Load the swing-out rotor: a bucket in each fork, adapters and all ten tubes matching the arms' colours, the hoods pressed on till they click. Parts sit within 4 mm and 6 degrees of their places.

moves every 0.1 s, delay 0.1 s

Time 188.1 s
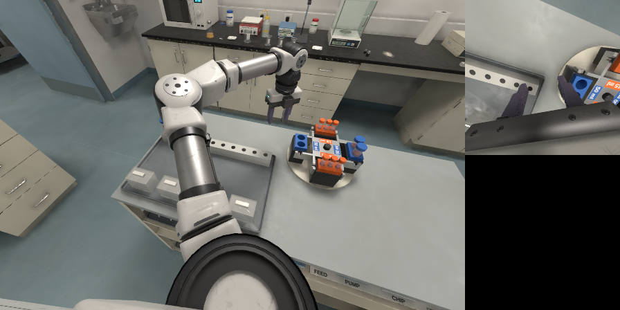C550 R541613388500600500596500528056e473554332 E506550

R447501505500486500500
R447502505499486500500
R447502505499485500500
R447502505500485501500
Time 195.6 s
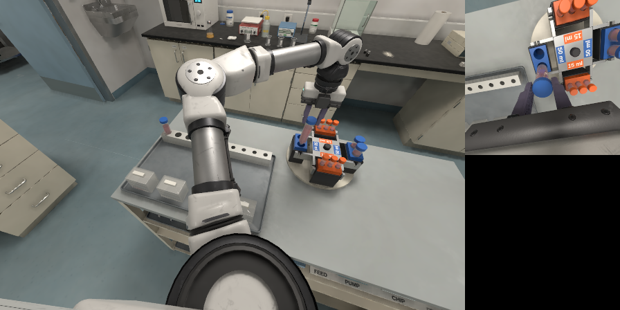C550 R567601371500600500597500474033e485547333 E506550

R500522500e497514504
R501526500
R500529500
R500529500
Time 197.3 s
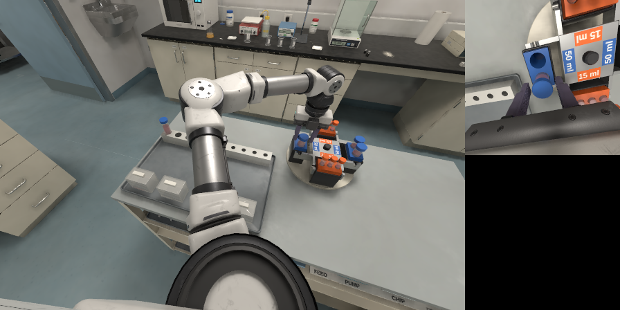C550 R567622371500600500597500474046e483558336 E506550

R498479501
R493470502500499500510
R485469503500497500500
R474476506500493500500
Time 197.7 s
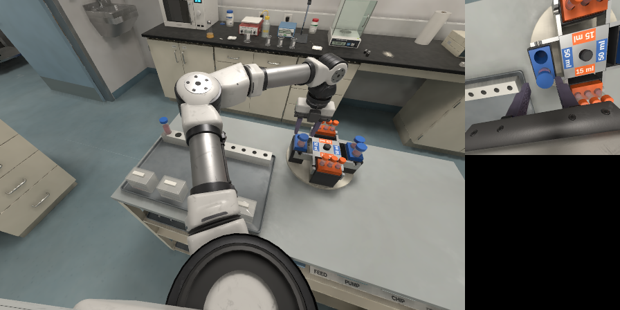C550 R565613371501600500597499475046e483554335 E506550

R461485508499487500500
R452494511499483500500
R447500512500482500500
R446504512500483500500
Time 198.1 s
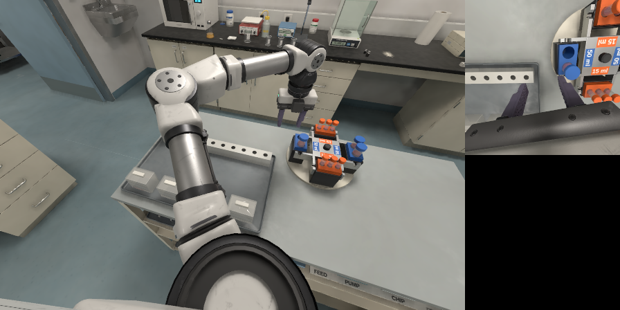C550 R548607375501600500600499495056e471550330 E506550

R445505512500483500500
R445505512500483500500
R445505512500483501500
R445505512499483501500
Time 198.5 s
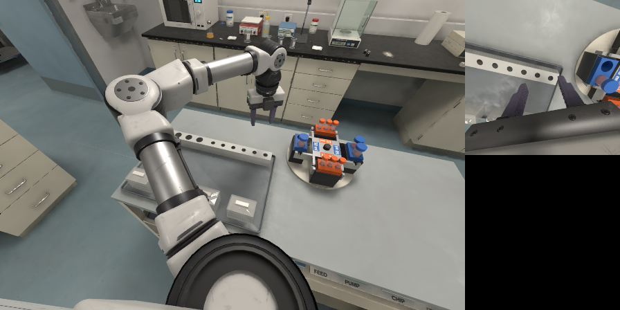C550 R524609380501600500598499521056e456550323 E506550

R445504512500483500500
R445504512500483500500
R445504512500483500500
R445505512500483500500
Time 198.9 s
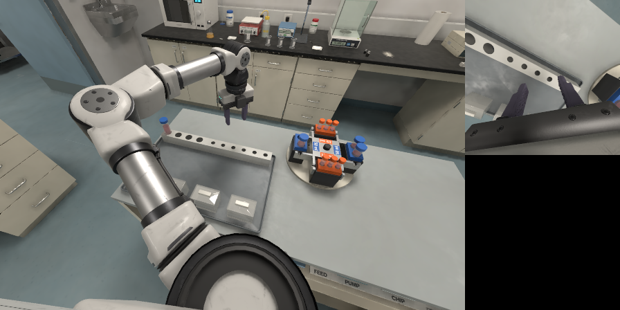C550 R501611385501600500589499545056e446551315 E506550

R445505512500483500500
R445505512500483501500
R445505512500483501500
R445505512500483500500
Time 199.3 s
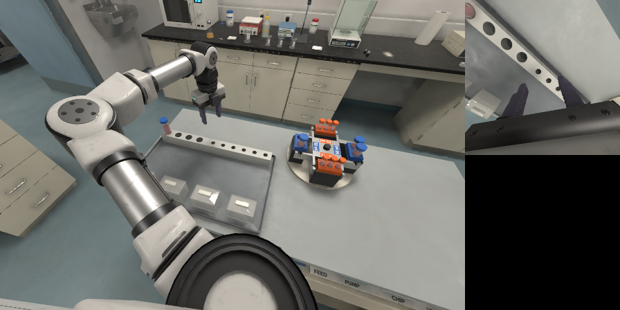C550 R477613391501600500575500566056e439552309 E506550

R445505512500483500500
R445504512500483500500
R445504512500483501500
R445505511500483501500
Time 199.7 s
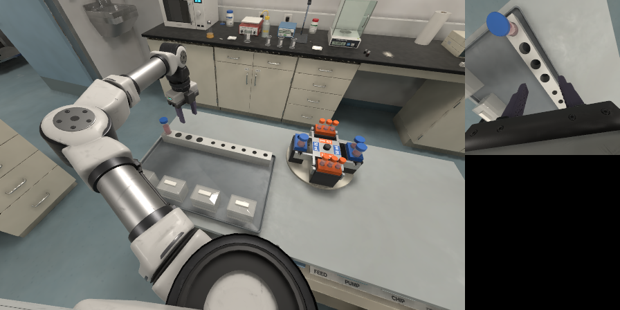C550 R454615396501600500556500583056e436555307 E506550

R446505511500483500500
R451504510501484500500
R460503509501487501500
R474503506500492501500
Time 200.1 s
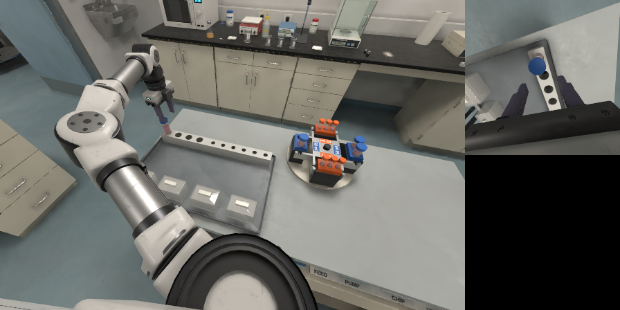C550 R432617400501600500534499594056e437558309 E506550

R489501503
hold
hold
hold
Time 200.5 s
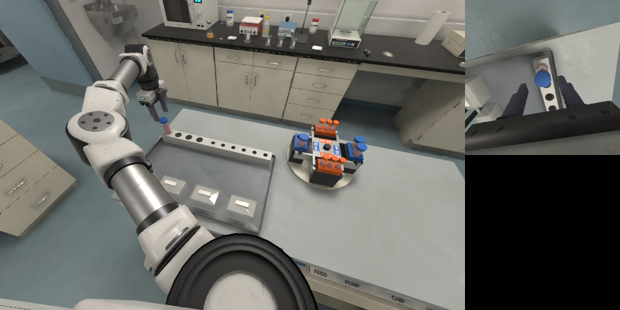C550 R427617401501600500530500595056e439560312 E506550

R500510501
R501518501500499501500
R501521500
R500517500
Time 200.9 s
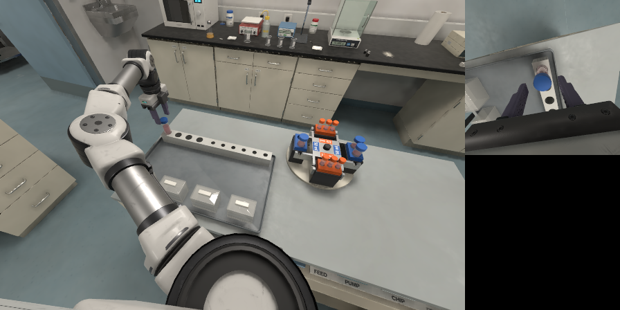C550 R427621402500600500530500596056e439562312 E506550

R500510500
hold
hold
R499500500500500500460
R499500500500500500460
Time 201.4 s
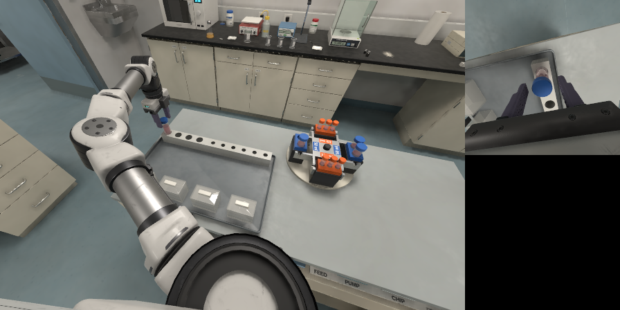C550 R427626402500600500529500596056e438564312 E506550

R500500500500500500460
R501500500500500500460
R500500500500500500465
hold
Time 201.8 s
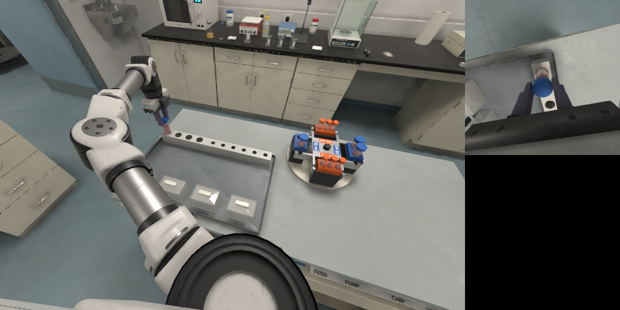C550 R427626402500600500529500596034e438564312 E506550

hold
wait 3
R500486500
R501472500
R501464500
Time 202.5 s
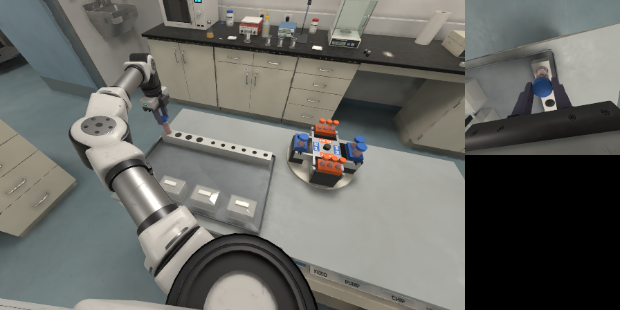C550 R427622401500600500529500596033e438563312 E506550

R502465499
R504465499
R509466499500501500500
R517468498500504500500
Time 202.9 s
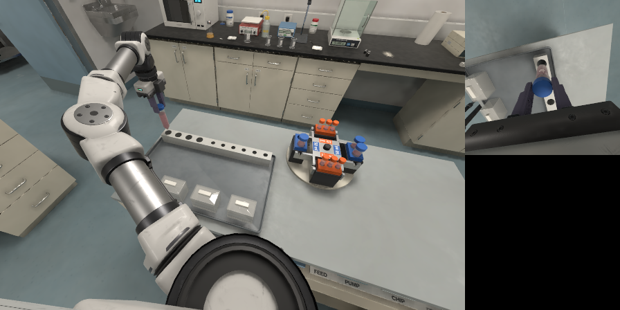C550 R428609401500600500529500596033e440556312 E506550

R526472496500509500500
R538479494499513500500
R547485493499516500500
R553490492500517500500
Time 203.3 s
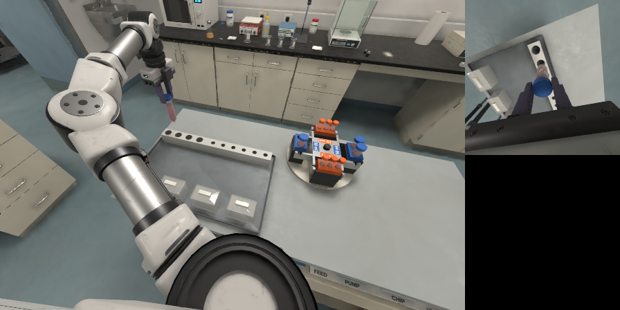C550 R442596399499600500543501590033e441549310 E506550

R554492492500516499500
R554493492500516499500e504496502
R554493492500517500500
R554493492499517500500
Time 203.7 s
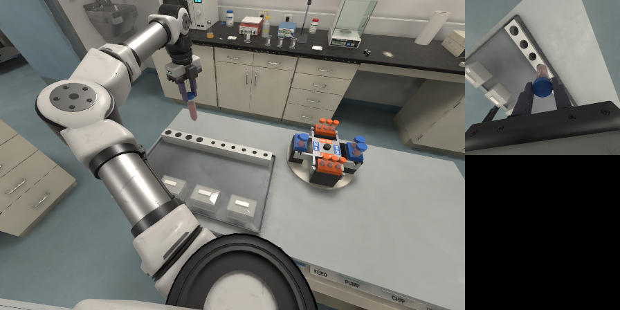C550 R465593396499600500564500577033e442545309 E506550

R554492492499516500500
R554493492500516499500
R554493492500517499500
R554492492500517500500
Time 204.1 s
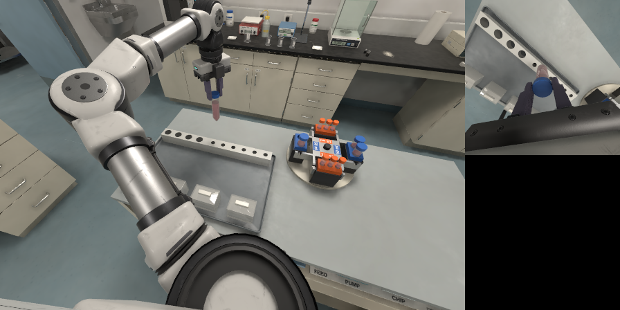C550 R487590392500600500581500559033e446542312 E506550

R554493492500517500500
R554493492500516500500
R554493492499516500500
R554493492499517499500
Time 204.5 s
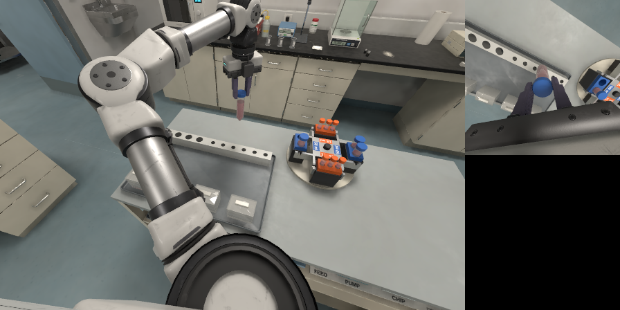C550 R511586389499600500593501537033e455540317 E506550

R554493492500517499500
R554492492500516500500
R554492492500516500500
R554493492500516500500
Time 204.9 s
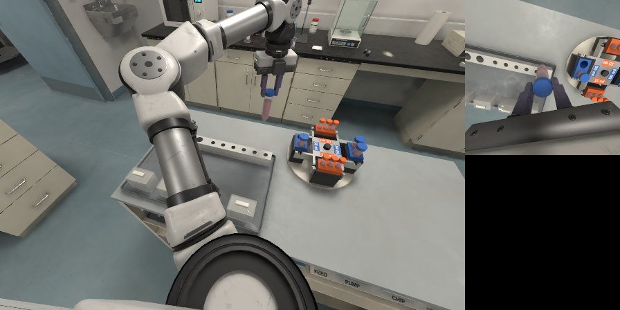C550 R531584386499600499599501516033e467539324 E506550

R553493492501517499500
R553495491500517499500
R551498492500517500500
R543508493500514500500
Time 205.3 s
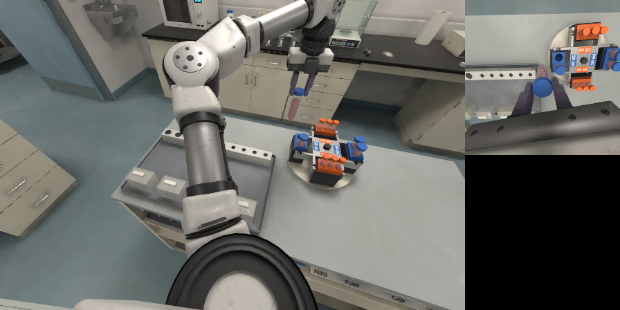C550 R557581382500600499599500488033e483539330 E506550

R532518495500511500500
R520527497
R511531499
R505531500
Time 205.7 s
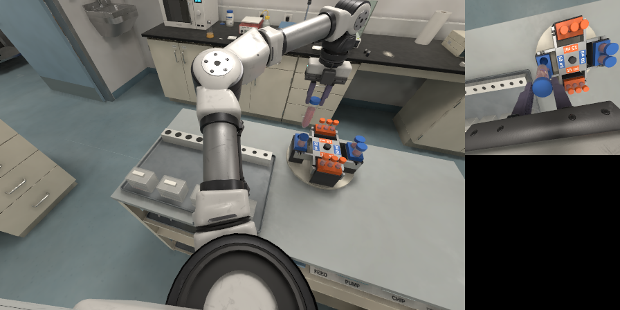C550 R569589380499600499597501475033e493543333 E506550

R501527500
R500516500
hold
hold
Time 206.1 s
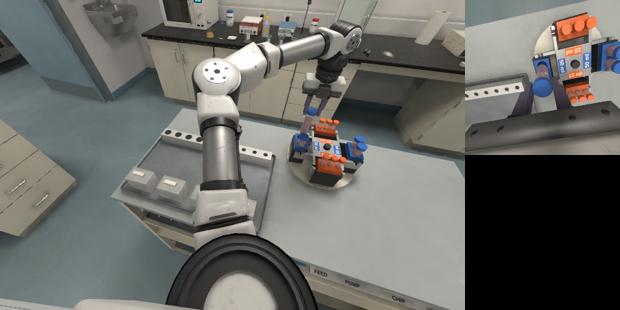C550 R570599380499600499597500475033e492548335 E506550

hold
hold
R499507500501501500500
R499514500501501499500
R499517500
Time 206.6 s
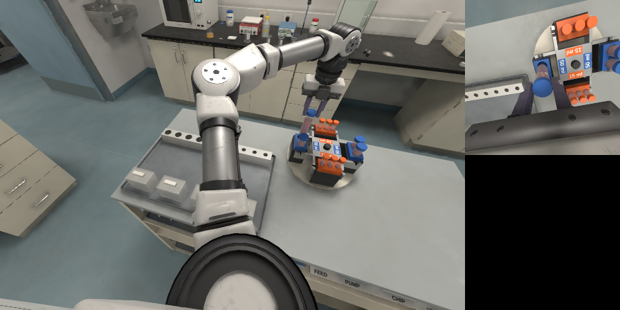C550 R569601380499600500597501474033e492548335 E506550

R500518500
R500522500
R500526500
R499528501
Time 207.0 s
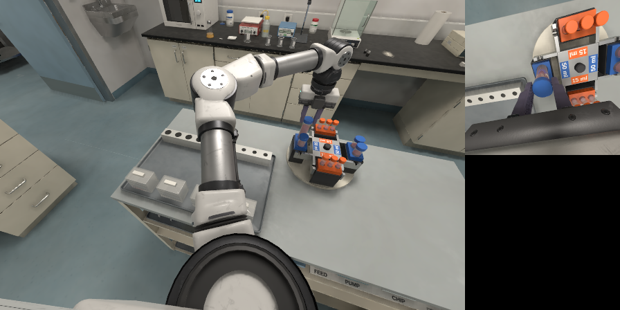C550 R569608380500600500597500474033e490552336 E506550

R500527501
R500522500
R500515500
R499507500
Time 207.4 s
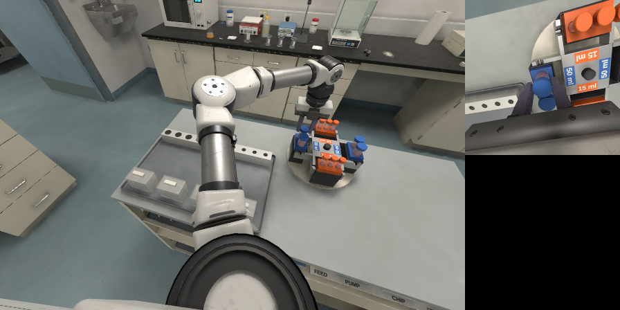C550 R569620380500600500597500474033e490557337 E506550

hold
hold
hold
R500501500500500501513
hold
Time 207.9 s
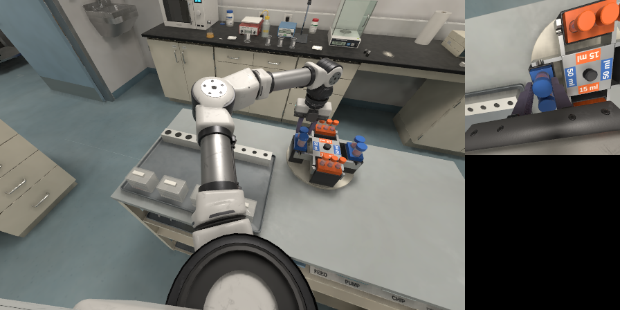C549 R569621380501600500597499474033e489558337 E506550

hold
hold
hold
hold
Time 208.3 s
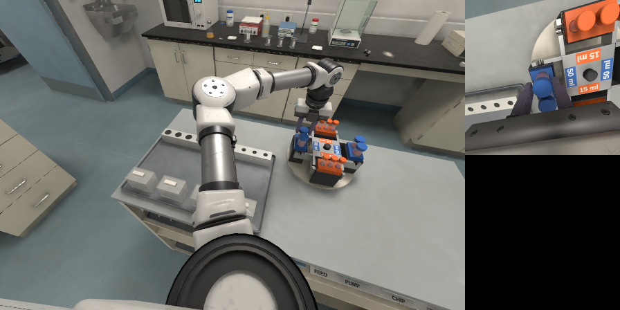C550 R569621380500600500597500474043e490558337 E506550

R500494499
R500484499
R500478500
R500478500
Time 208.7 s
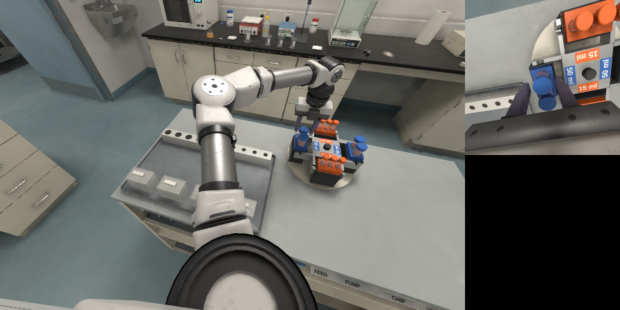C550 R569618380500600500597500474046e490556337 E506550

R500485500
R500493500
hold
hold
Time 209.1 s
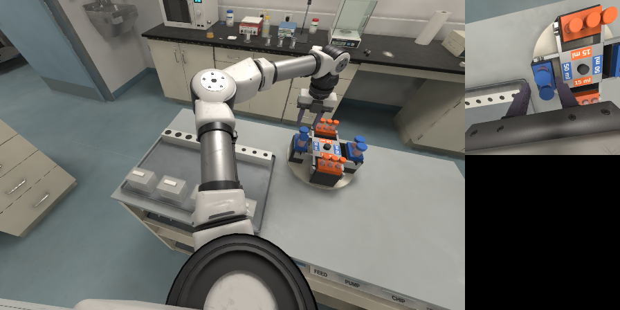C550 R569612380500600500597500474046e490553336 E506550

hold
B500498500
B499493500
B497485500
B495477500
